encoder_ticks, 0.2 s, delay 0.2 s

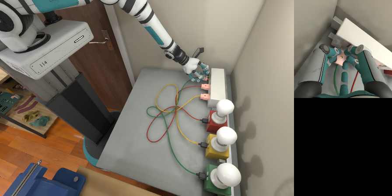R joints -44 82 67 58 -27 78, 679 456 49, 74 17 -65, -3 -96 -29, 26, tips 0 -20 144, 18 -6 142, 10 15 142, -9 23 145, -23 -13 146. Torso joints 864. Camera 743 -192 633, -40 48 -78, 86 48 -15
1552,2980,2815,2712,1742,2935,26,0,-20,144,18,-6,142,10,15,142,-9,23,145,-23,-13,146,864

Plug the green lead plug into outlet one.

1537,3014,2816,2606,1630,3034,2,0,-14,141,11,-4,139,6,8,139,-5,7,138,-9,-3,138,864
